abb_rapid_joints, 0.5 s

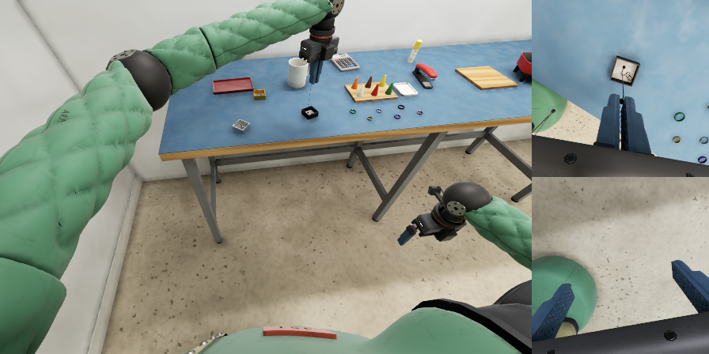R joints -45 57 24 134 56 -89 25, 369 -525 721, 0 0 -100, 0 -100 0, 110. L joints 85 -3 -79 66 81 -98 93, 832 -277 1005, 0 -1 -100, 43 -91 1, 4. Torso joints 638. Camera 135 -18 1391, 63 -9 -78, -14 -99 0
T_ROB_R: MoveAbsJ [-44.6,57.5,23.9,134.1,56.2,-88.7,25.4], vmax, fine, tool0;
T_ROB_R: g_MoveTo 110.0;
T_ROB_L: MoveAbsJ [85.3,-3.1,-78.7,66.3,80.8,-97.9,93.5], vmax, fine, tool0;
T_ROB_L: g_MoveTo 4.2;
Set_torso [637.6];

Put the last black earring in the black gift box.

T_ROB_R: MoveAbsJ [-44.6,57.4,23.9,134.0,56.1,-88.6,25.4], vmax, fine, tool0;
T_ROB_L: MoveAbsJ [84.0,-3.3,-80.1,66.3,80.1,-96.1,93.6], vmax, fine, tool0;
T_ROB_L: g_MoveTo 0.2;
